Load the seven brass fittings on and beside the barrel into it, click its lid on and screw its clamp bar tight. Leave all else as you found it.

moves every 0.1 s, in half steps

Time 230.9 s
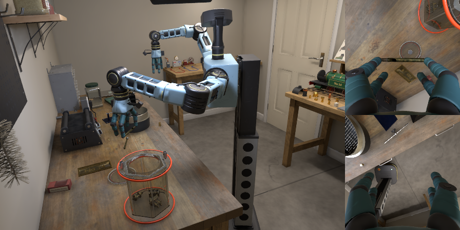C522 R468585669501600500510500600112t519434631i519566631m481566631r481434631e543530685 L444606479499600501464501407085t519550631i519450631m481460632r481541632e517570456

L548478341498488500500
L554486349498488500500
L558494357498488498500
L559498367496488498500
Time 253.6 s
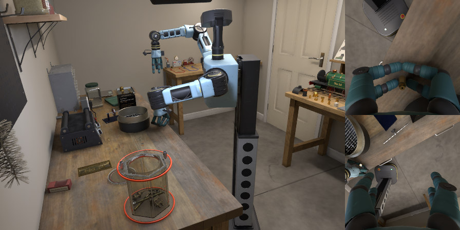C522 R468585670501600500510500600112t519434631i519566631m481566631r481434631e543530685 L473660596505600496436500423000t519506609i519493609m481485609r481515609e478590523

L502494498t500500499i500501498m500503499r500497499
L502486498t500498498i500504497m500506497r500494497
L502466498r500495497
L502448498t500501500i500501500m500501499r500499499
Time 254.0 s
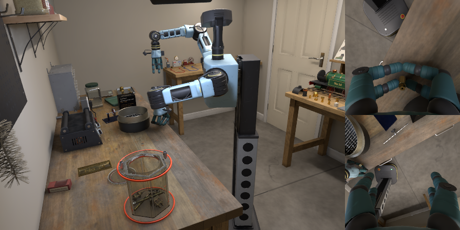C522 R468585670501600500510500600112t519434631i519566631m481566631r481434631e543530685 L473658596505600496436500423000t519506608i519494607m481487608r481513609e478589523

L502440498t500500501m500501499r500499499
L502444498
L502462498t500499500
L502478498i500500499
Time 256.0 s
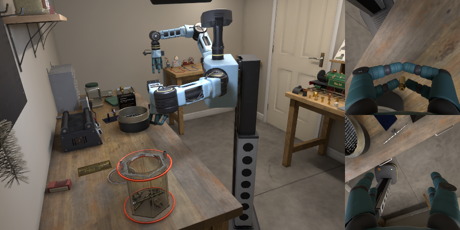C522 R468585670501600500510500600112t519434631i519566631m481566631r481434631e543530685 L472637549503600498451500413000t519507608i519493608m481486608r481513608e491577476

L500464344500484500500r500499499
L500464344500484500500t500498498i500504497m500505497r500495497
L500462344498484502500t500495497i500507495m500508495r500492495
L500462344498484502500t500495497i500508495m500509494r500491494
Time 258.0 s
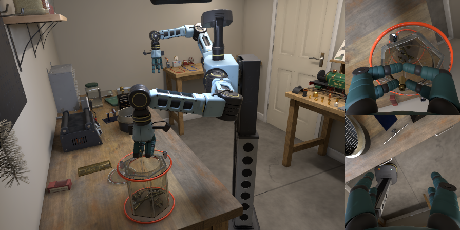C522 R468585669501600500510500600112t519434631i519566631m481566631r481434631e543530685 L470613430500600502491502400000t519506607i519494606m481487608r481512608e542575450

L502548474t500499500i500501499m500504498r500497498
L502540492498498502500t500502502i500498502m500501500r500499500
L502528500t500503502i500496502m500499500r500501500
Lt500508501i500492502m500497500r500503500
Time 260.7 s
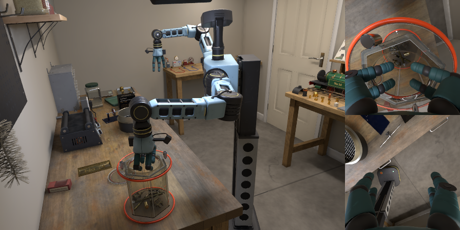C522 R471583675498600499526501597112t519434631i519566631m481566631r481434631e547531687 L470621427500600501493501400027t519521609i519478609m481479609r481521609e543575450

R549486581492572508500
R557494585488582510500
R563504583484590508500e578550539
R563516577478596506500e576566541 Le498504500
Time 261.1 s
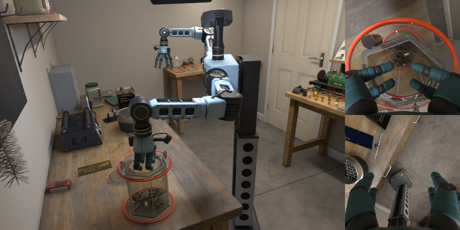C522 R479582688491599494565510575112t519434631i519566631m481566631r481434631e559536692 L470620427500600501493501400027t519521609i519478609m481479609r481521609e543575450

R557528563472598504500e564582543
R548542545466596500500e554592539
R534552520462594496500e538600536
R516556498462588490500e516604534
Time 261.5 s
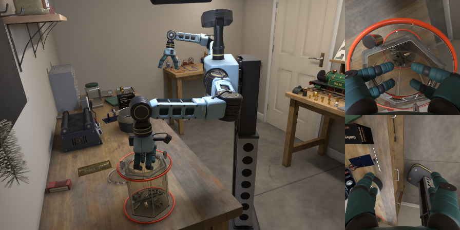C522 R486589695484597482593521529112t519434631i519566631m481566631r481434631e569550699 L470620427500600501493501400027t519521609i519478609m481479609r481521609e542576450

R496556472460580486500e494606532
R479558452464576480500e468604530
R469570444472580472500e452594525
R465580440482582462500e440572515
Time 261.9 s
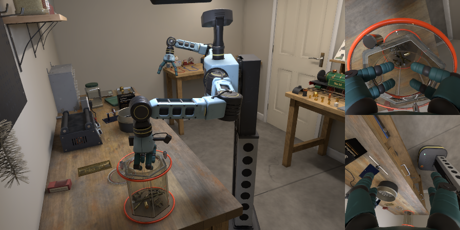C522 R483599688484594471598511482112t519434631i519566631m481566631r481434631e567567703 L470620427500600501493501400027t519521609i519478609m481479609r481521609e542575450

R465580440494582458500
R467572442504580458500
R469560444512576464500
R473546450518570470500
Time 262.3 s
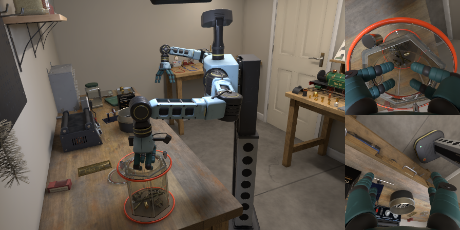C522 R478610679494597477581491442112t519434631i519566631m481566631r481434631e556575704 L470620427500600501493501400027t519521609i519478609m481479609r481521609e543576450

R474534458522564476500
R478524468524556482500
R482516478526550488500
R486510484524542492500e462492496
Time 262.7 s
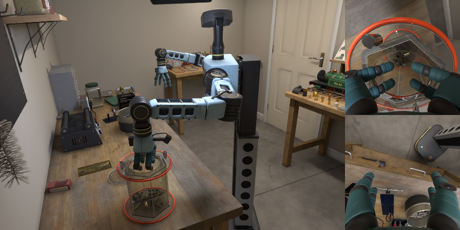C522 R474615674500600492559493419112t519434631i519566631m481566631r481434631e545580703 L470620427500600501493501400027t519521609i519478609m481479609r481521609e543576450

R492506490520532496500
R496502496514522498500
R500502500508514500500
hold
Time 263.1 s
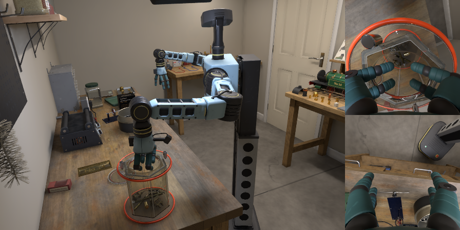C522 R473615673500600500548500412112t519434631i519566631m481566631r481434631e542578703 L470620427500600501493501400027t519521609i519478609m481479609r481521609e543575450

Re500476502
hold
hold
R490504498t500511500i500490500m500490500r500510500 L502486500
R476512494t500512500i500488500m500488500r500512500 L502472502
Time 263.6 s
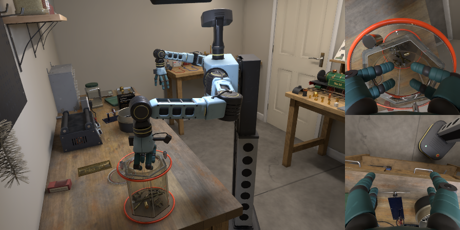C522 R472616673500600500547500412105t519440632i519561632m481561632r481439632e541578703 L470620427500600501493501400027t519521609i519478609m481479609r481521609e543575450

R448526485502500500500t500511500i500489500m500489500r500511500 L500444502
R424540479502502498500t500511499i500490499m500490499r500510499 L496420506t500505501i500496501m500495501r500505501
R402552471t500511500i500489500m500489500r500511500 L480398518t500516511i500483512m500482512r500517512
R390558467502504498500t500511500i500489500m500489500r500511500 L460390536t500524520i500473522m500473522r500527522
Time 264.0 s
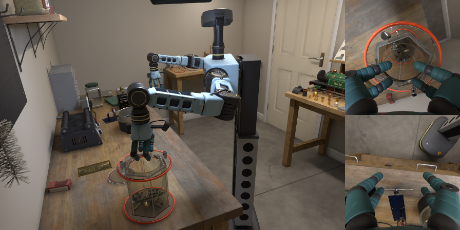C522 R460622670502600500547499412077t519454631i519548631m481548631r481452631e531582699 L468607428499600501493501400045t519531616i519470616m481469616r481531616e540574450

R382562465t500512500i500488500m500488500r500512500 L435402563t500536519i500463519m500464519r500537519
R380562465502504500500t500512500i500489500m500489500r500511500 L415422587t500528511m500473511
R378562465t500512500i500489500m500489500r500511500 L401452609
R380562465502504502500t500505500i500490500m500490500r500510500 L397478621t500507500i500491500m500491500r500509500
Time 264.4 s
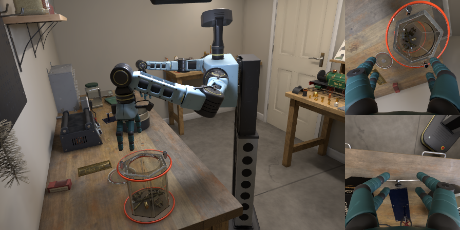C522 R443630665503600501545499411053t519467631i519537631m481537631r481463631e514586688 L457596439500600501493501400108t519563632i519439631m481439631r481562632e526571452

R386560465502502502500t500504500i500495500m500495500r500505500 L403510627
R394556469502502502500t500501500i500499500m500499500r500501500 L413540625
R418542475502502502500t500505499i500494499m500494499r500506499 L433576611
R442530481t500501500i500499500m500499500r500501500 L449608591e468516516
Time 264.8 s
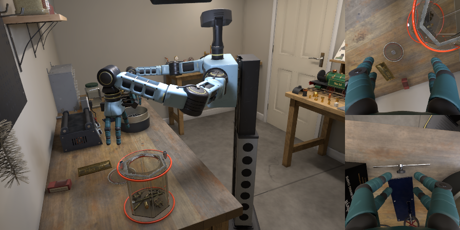C522 R424640659504600501544499410041t519472631i519530631m481530631r481470631e500587671 L440602460500600500493500400112t519566631i519434631m481434631r481567631e514571457

R470516490t500504499i500493499m500493499r500507499 L467634570e484522506
R488506496t500499500i500499500m500499500r500501500 L479646552
Ri500501500m500501500r500499500 L486650542
Ri500502500m500502500r500498500 L488646536
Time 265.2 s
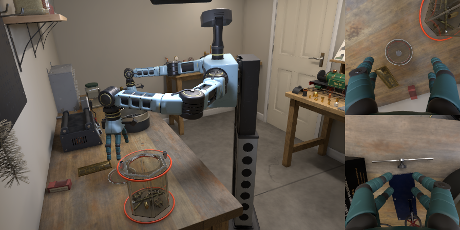C522 R421642658503600501544500410040t519472631i519528631m481528631r481472631e496587666 L436625469500600500493500400112t519566631i519434631m481434631r481567631e512575458

L492620528
Rt500499500 L494588520
L500550512
L502524506
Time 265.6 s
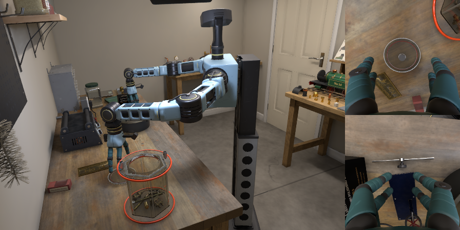C522 R421642658503600502544500410042t519471631i519529631m481529631r481471631e496587666 L435639472500600501493501400112t519566631i519434631m481434631r481567631e511579459

hold
hold
hold
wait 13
R504510502500498500500 L502510502
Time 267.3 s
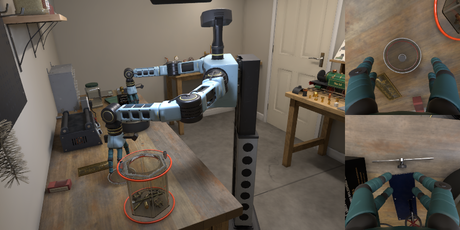C522 R421642658503600502544500410042t519471631i519529631m481529631r481471631e496587666 L435640472500600501493501400112t519566631i519434631m481434631r481567631e511579459

R504524502500496500500 L502526502
R506544502500492500500 L500552502498500500500
R506560502500492500500 L500572502
R506560504500492500500 L500576502
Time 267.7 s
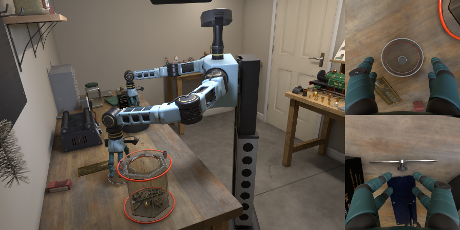C522 R422647659503600502546500411042t519471631i519529631m481529631r481471631e497589665 L434646472500600500493500400112t519566631i519434631m481434631r481567631e510581459

R506554502 L502568502
R506536502 L502548502500502500500
R506524502 L502530500
hold
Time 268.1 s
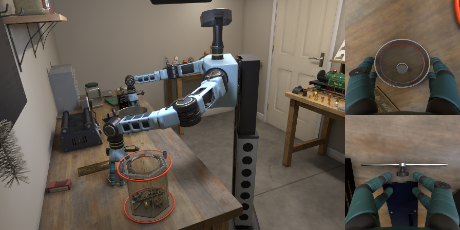C522 R422654659503600502548500412042t519471631i519529631m481529631r481471631e497592664 L434655472500600500492500400112t519566631i519434631m481434631r481567631e509584461

hold
hold
Rt500505500i500494500m500494500r500506500 Lt500494500i500506500m500506500r500493500
Rt500511500i500488500m500488500r500512500 Lt500488500i500513500m500512500r500487500
